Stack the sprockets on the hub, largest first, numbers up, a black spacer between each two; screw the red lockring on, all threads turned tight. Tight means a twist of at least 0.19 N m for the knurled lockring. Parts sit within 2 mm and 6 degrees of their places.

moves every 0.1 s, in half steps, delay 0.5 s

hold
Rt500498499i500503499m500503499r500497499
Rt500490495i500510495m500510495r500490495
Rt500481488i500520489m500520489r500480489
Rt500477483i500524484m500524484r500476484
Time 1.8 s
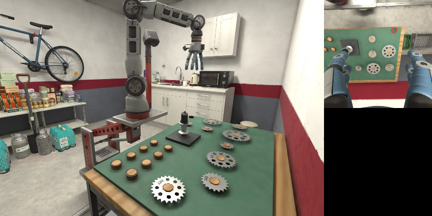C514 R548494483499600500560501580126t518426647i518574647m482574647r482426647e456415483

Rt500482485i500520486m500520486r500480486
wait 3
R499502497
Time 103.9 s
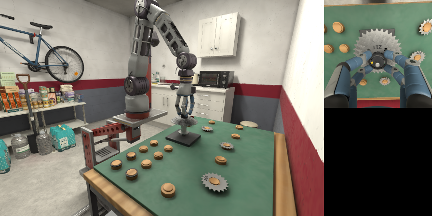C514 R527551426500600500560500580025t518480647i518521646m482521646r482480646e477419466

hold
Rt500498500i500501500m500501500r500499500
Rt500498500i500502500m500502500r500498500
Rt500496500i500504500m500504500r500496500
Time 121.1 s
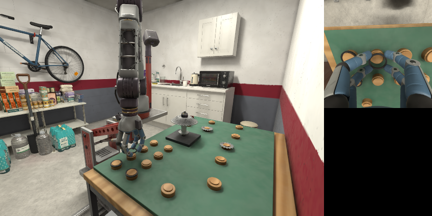C514 R468576380500600500560500580026t519480646i518522646m482521647r482479646e463432427

R580446561m500499500
R582448562
R582452562
R583454564i500499499
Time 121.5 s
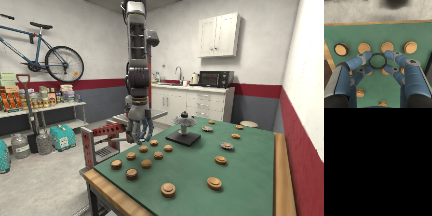C514 R478566388500600500560500580026t519480646i518522646m482521646r482479646e467425439

R583458564
R583460564t500501500
R582466562
R576472559
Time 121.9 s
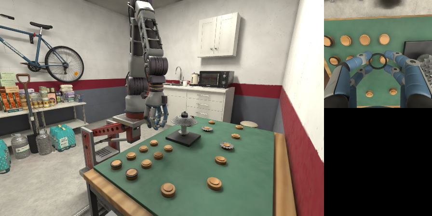C514 R494555400499600500560501580026t519480646i518522646m482521646r482479646e470420455

R565484551
R553494541
R537508527m500498499
R523516516
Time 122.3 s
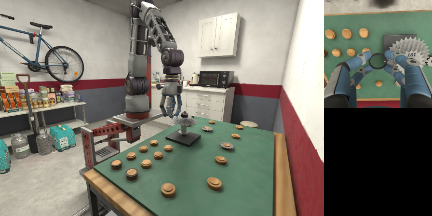C514 R511547413499600499560501580026t519480646i518522646m482521646r482479646e470417466

hold
hold
R500500500501500498500
hold
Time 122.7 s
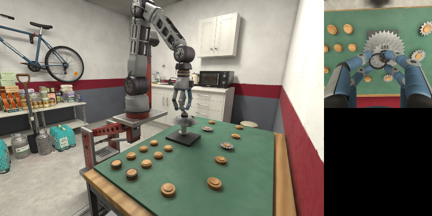C514 R524543424499600499560501580026t519480646i518522646m482521646r482479646e472417470

Rm500499500
R500502500
R500510500
R499518502
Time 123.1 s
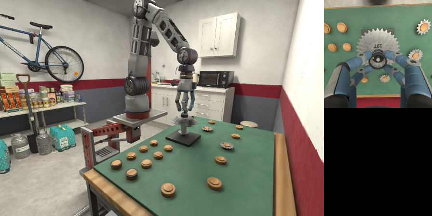C514 R527545426500600500560500580026t519480646i518522646m482521646r482479646e474418469

R499522502
R499520502
R500518500
R500518500
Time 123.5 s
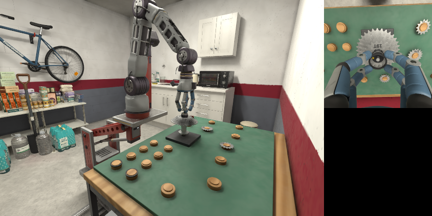C514 R527545426500600500560500580026t519480646i518522646m482521646r482479646e474418469

R500516500
R500514500
R500508500i500499500m500499500r500501500
Rt500499500i500501500m500501500r500499500
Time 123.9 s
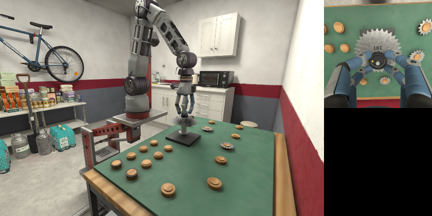C514 R527549426500600500560500580026t519480646i518522646m482521646r482479646e476418467

hold
Rt500498500i500502500m500502500r500498500
Rt500498500m500502500
Rt500496500i500503500m500504500r500496500
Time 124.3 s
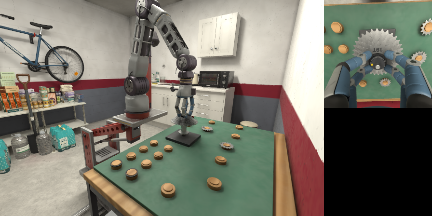C514 R527552426500600500560500580026t519480646i518522646m482521646r482479646e478419466

Rt500495500i500503500m500505500
Rt500495500i500503500m500505500
Rr500498500
Rm500501500
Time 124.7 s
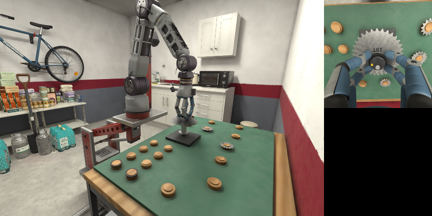C514 R527552426500600500560500580028t519479646i518523646m482522646r482478646e479419465

Ri500501500m500499500
Rm500500501
Rt500501500i500499500m500499500r500501500
Rm500499500
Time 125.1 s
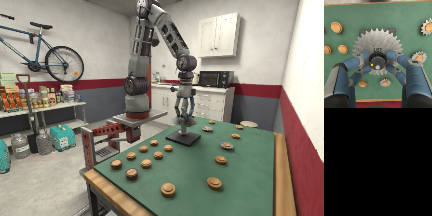C514 R527552426500600500560500580036t519474646i518526646m482527646r482475646e479419465

R500500500t500502500i500496500m500497500r500504500
R500492500t500506499i500491498m500491498r500508498
R502480501t500507498i500490497m500489497r500510497
R505466503t500500499i500499499m500498499r500501499
R512460507t500486501i500515502m500514502r500485502
R528462519t500478502i500525503m500525503r500474503
R548470533t500481502i500522502m500522502r500477502
R567488547
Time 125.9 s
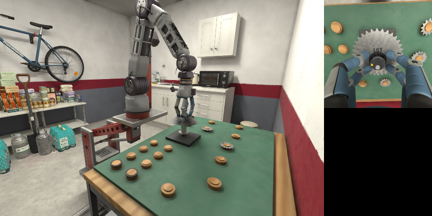C514 R527552426500600500560500580032t519475646i518523646m482524646r482478646e478419466

R580508557t500496500i500506500
R587528561
R587540561
R582554558
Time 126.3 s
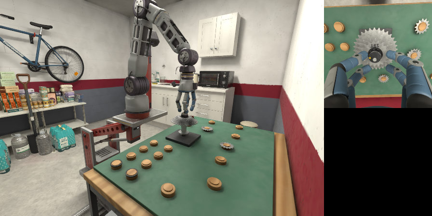C514 R529545428500600500560500580047t519467646i518530646m482530647r482470646e475418469

R577562555
R566570549
R555574540
R537570527
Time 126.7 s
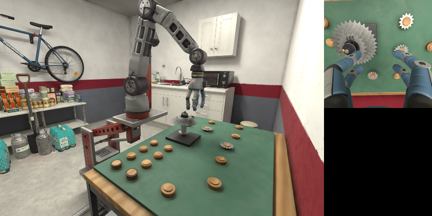C514 R545545439500600500560501580071t519456647i518543647m482543647r482457647e483419470

R523562516
R511546509
R507534504
R502518501
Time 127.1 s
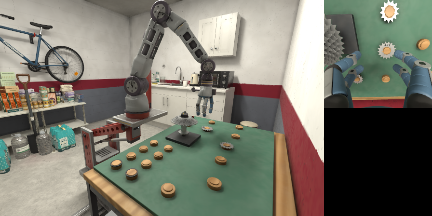C514 R560557450499600500560501580071t519456647i518543647m482544647r482457647e500425469

hold
hold
hold
R498510499500504500500
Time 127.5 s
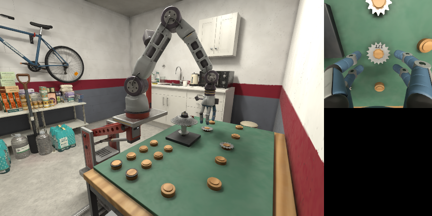C514 R566570454500600500560500580071t519456647i518543647m482544647r482457647e512432468

R499520497500510500500
R499532497500514500500
R501536498500514500500
R500534500500510500500
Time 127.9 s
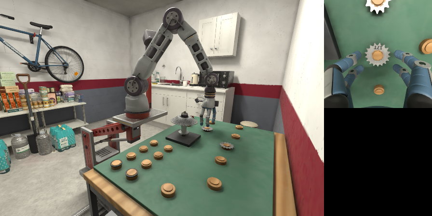C514 R566572454500600500560500580071t519456647i518543647m482544647r482457647e514433468

R500524500
R499512502
hold
R500500500
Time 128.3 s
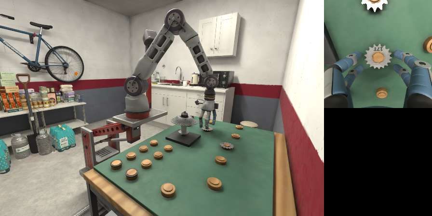C514 R566577454500600500566500575071t519456647i518543647m482544647r482457647e516435467

Rt500502500i500498500m500499500r500502500
Rt500505500i500495500m500495500r500505500
hold
Rt500505500i500495500m500495500r500505500
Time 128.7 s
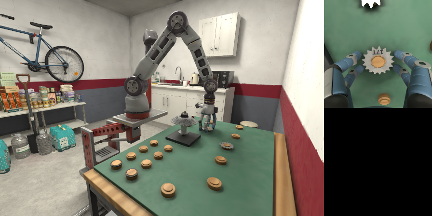C514 R566581454500600500568500573071t519456647i518543647m482544647r482457647e520438466

Rt500505500i500495500m500495500r500505500
Rt500501500i500498500m500498500r500502500
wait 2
R500490500
R500480500
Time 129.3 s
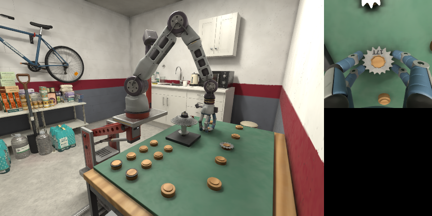C514 R566581454500600500568500573060t519462647i518538647m482539647r482462647e520438466

R497470498
R491464495
R482452487
R471444478
R458432468500498500500
R448424462500496500500
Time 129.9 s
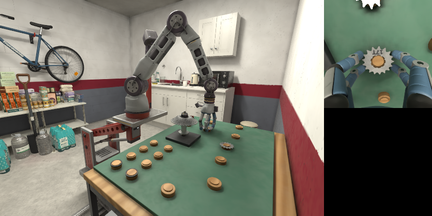C514 R566579454500600500568500573061t519461647i518539647m482539647r482461647e519436466

R438418459500492500500
R434418454499492502500
R429422451499492502500
R427430447499492502500
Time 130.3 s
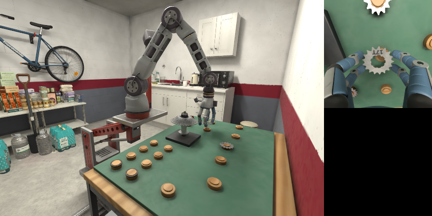C514 R563570451500600500568500573061t519461647i518539647m482539647r482461647e510431467

R424444448499492502500
R427460447499494502500
R434486454
R445506460
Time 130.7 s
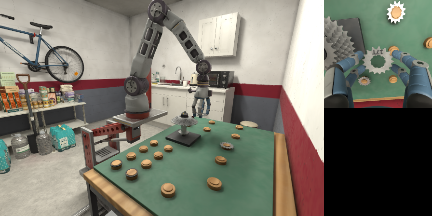C514 R551554443501600500565500576061t519461647i518539647m482539647r482461647e492422468

R461518472
R475518483
R488512493
hold
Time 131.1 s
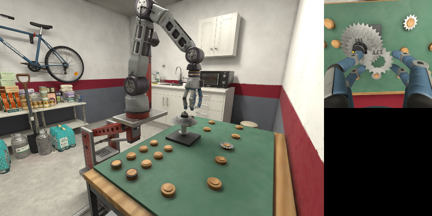C514 R536542432500600500561500579061t519461647i518539647m482539647r482461647e476418471

hold
hold
R500510500500498500500
R500518500
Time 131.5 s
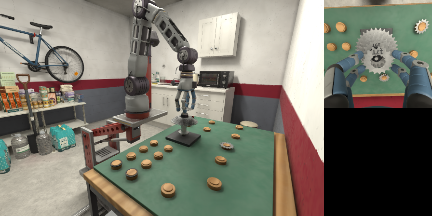C514 R527544426500600500561500580061t519461647i518539647m482539647r482461647e474418470

R500522500
R499518502
R500518500
R500516500
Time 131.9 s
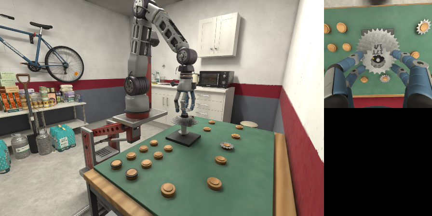C514 R527545426500600500561500580061t519461647i518539647m482539647r482461647e474418469

R500516500
R500512500
R500508500
hold
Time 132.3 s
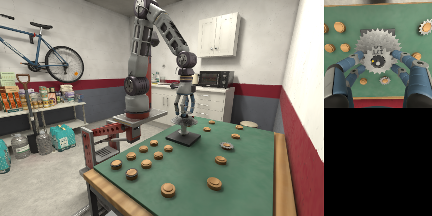C514 R527549426500600500560500580061t519461647i518539647m482539647r482461647e476418467

hold
hold
Ri500499500m500499500r500501500
Ri500499500m500499500r500501500
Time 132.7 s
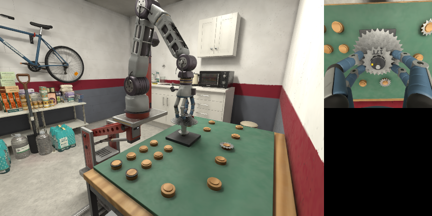C514 R527552426500600500560500580061t519461647i518539647m482539647r482461647e478419466

Rt500499500i500501500m500501500r500499500
hold
Rt500498500i500502500m500502500r500498500
Rt500498500i500502500m500502500r500498500
Rt500497500i500504500m500504500r500496500
Rr500497500
Rt500498500
hold
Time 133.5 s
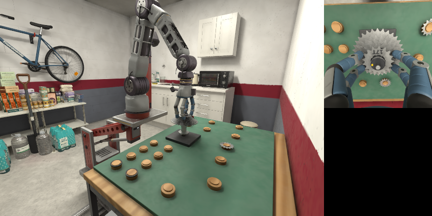C514 R527552426500600500560500580063t519460647i518539647m482539647r482461647e479419466

R500494500
R500486500
R498474496
R494466490
R483464474t500503500i500497500m500497500r500503500
R468472456t500507500i500493500m500493500r500507500
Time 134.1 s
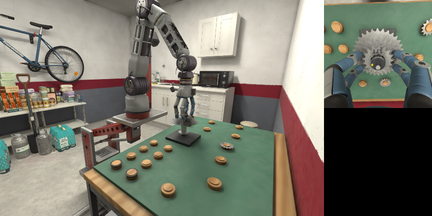C514 R527552426500600500560500580070t519457647i518543647m482543647r482457647e479419466

R453482437t500510500i500490500m500490500r500510500
R444494422t500511500i500488500m500489500r500512500
R437504411t500501500i500498500m500498500r500502500
R434512407t500510498i500485497m500485497r500515497
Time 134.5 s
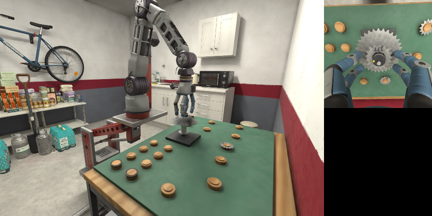C514 R526548425500600500560500580070t519457647i518543647m482543647r482457647e475418468

R434518407t500502500i500498500m500498500r500502500
R433522409t500503500i500498500m500498500r500502500
R433526409t500513497i500483495m500482495r500517495
R435528410t500501500i500499500m500499500r500501500
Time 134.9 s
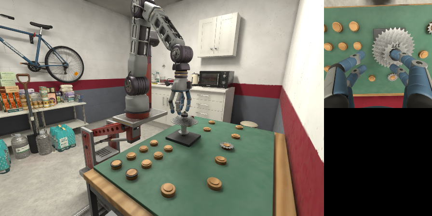C514 R518544414500600500560500580052t519466647i518534647m482535647r482466647e472418466

R437532411r500498501
R437536411
R436540413
R437542414499500502500
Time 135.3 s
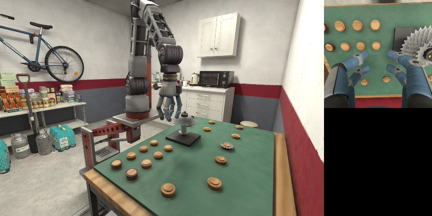C514 R505547395501600501560499580041t519471647i518528646m482528647r482472646e472420455

R441544419
R446548426
R455548438
R464546451
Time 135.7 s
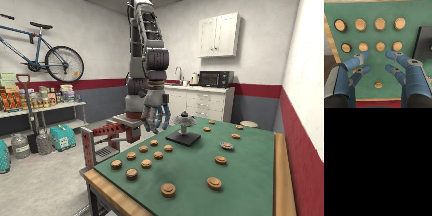C514 R492553377501600501560499580036t519473646i518525646m482526646r482474646e471425441

R476540467
R485534482
R495524492
R499512497
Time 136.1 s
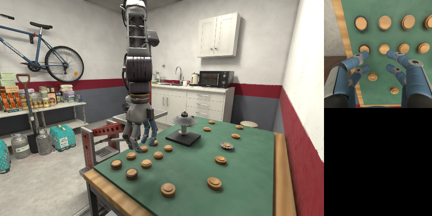C514 R478563359500600501560499580038t519473646i518527646m482527647r482473647e467435422

hold
hold
hold
R500510500
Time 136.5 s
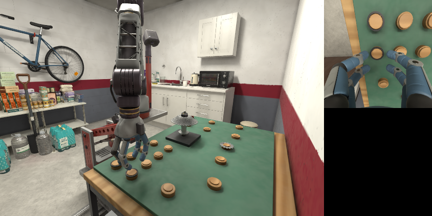C514 R474570353500600501560499580038t519473646i518527646m482527647r482473647e466439416

R497520501
R497532501i500501500
R499536502
R500534500
R499524502
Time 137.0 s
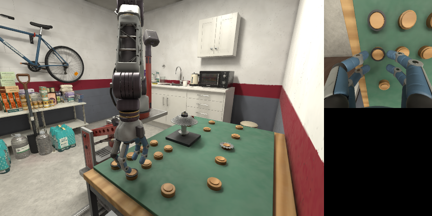C514 R474572352500600500560500580038t519473646i518527646m482527647r482473647e466440415

R500514500
R500504500
hold
Rt500501500i500499500m500498500r500502500
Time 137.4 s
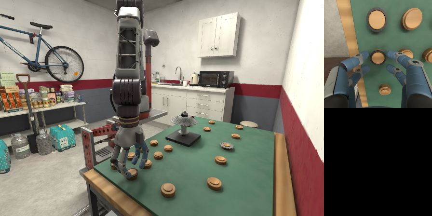C514 R474577352500600500560500580039t519473646i518527646m482527647r482473647e466443412

Rt500505500i500496500m500495500r500505500
hold
Rt500505500i500496500m500495500r500505500
Rt500505500i500496500m500496500r500505500
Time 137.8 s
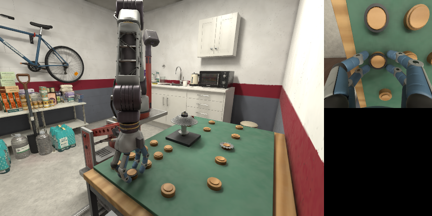C514 R474581352500600500560500580039t519473646i518527646m482527647r482473647e466445410

Ri500496500
Rt500501500i500498500m500498499r500503499
Rm500497499
hold
hold
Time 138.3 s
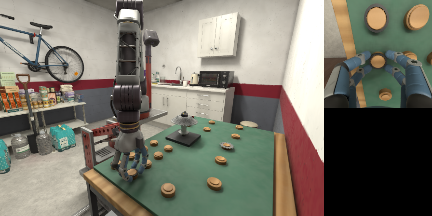C514 R474581352500600500560500580030t519477646i518524646m482522647r482477647e466445410

R500490500m500498500r500501500
R500480500
R502470504
R507468509
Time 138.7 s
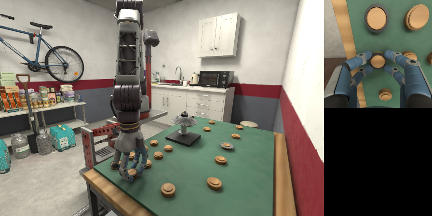C514 R474581352500600500560500580027t519479647i518522647m482521646r482480647e466444410

R516462524
R529456538
R542452558
R551452570
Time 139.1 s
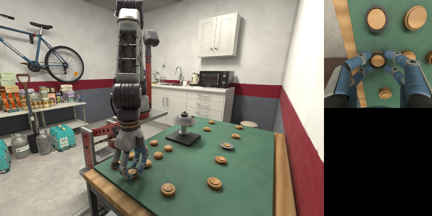C514 R474579353500600500560500580027t519479647i518522647m482521647r482479647e466443411

R560454580t500501499
R562456583
R564456587
R564458587
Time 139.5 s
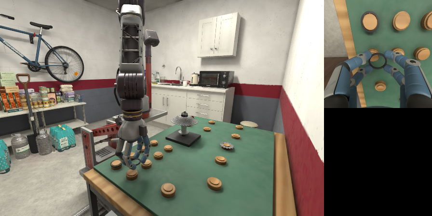C514 R477571357500600500560500580027t519479647i518522647m482521647r482479647e467438418

R564460587
R564462587
R566462588
R565464590
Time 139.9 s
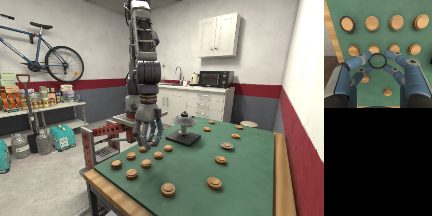C514 R488562372500600500560500580027t519479646i518522647m482521647r482479647e471429433

R565466590
R564468587
R563472586
R559476581
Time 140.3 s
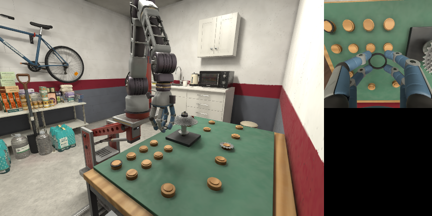C514 R501553390500600500560501580027t519479646i518522647m482521647r482479647e474422449

R551486570
R542494555
R529506538
R518512525m500498499
